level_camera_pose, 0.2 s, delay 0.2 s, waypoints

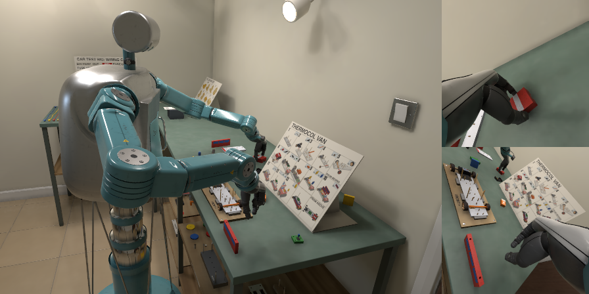R 111 488 758, 0 100 0, 65 0 76, 7, tips 15 31 125, 15 62 126, 6 44 74. L 224 578 1429, 0 100 0, -61 0 -79, 26, tips 15 -18 125, 15 -74 126, 7 -44 74. Base. Camera 600, 1 35 94, 100 -4 0
R528622439500600500565500576007t500500500i500500500m500500500 L556645607500600500439500421026t500500500i500500500m500500500 B500500500

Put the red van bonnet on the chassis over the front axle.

R528622439499600500565501576007t500499500 L556641607500600500439500421008t501489498i501511498m500500495
